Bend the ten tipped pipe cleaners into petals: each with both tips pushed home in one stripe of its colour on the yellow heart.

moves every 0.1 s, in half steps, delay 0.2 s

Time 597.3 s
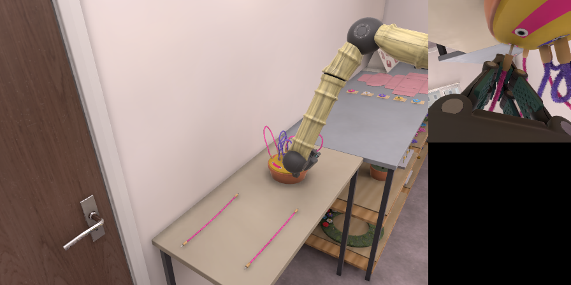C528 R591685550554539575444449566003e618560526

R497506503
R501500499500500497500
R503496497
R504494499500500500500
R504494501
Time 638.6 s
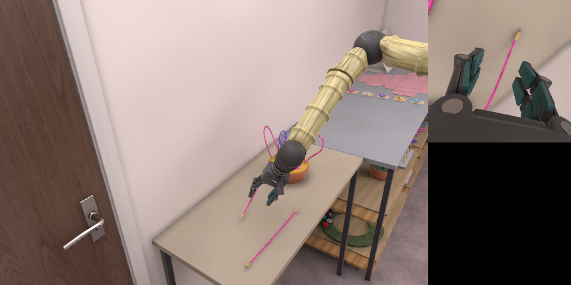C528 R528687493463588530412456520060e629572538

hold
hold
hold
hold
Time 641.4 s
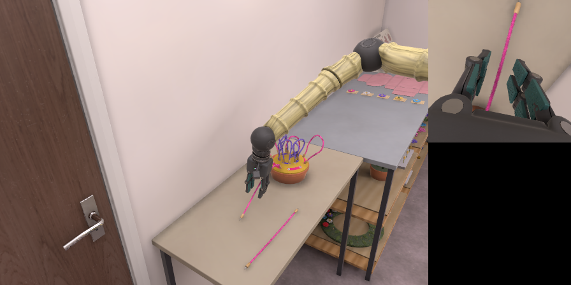C528 R525692507490599512418485555040e630580539

hold
hold
hold
hold
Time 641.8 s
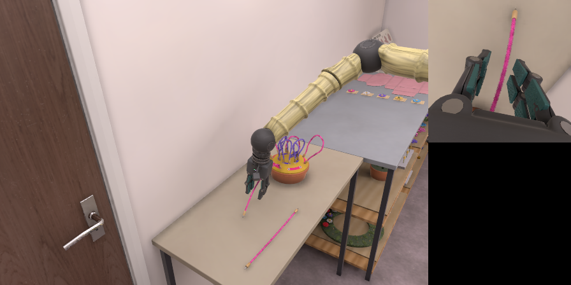C528 R525693507490599512418485555040e630580539

hold
hold
hold
hold
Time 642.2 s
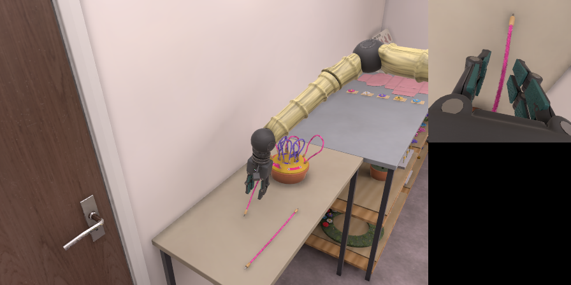C528 R525692507490599512418485555040e630580539

hold
hold
hold
hold
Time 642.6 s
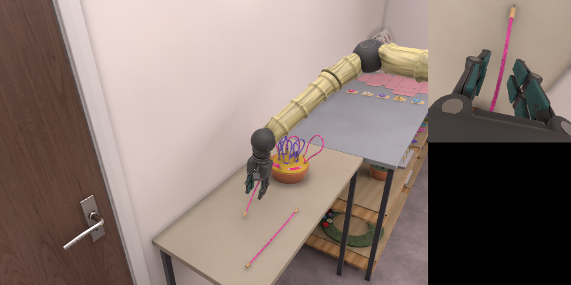C528 R525692507490599512418485555040e630580539

hold
hold
hold
hold
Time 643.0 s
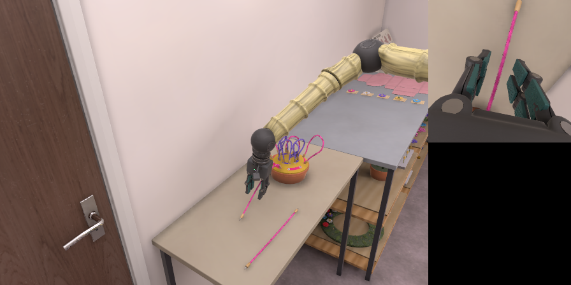C528 R525692507490599512418485555040e630580539

hold
hold
hold
hold
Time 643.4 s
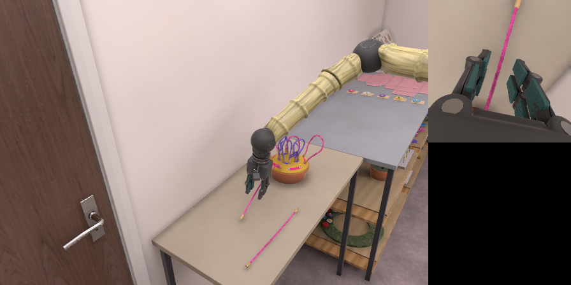C528 R525692507490599512418485555040e630580539

hold
hold
hold
hold
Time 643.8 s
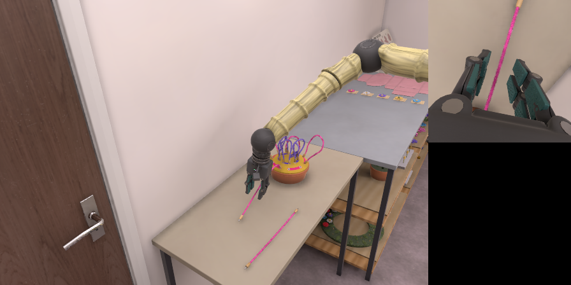C528 R525692507490599512418485555040e630580539

hold
hold
hold
hold
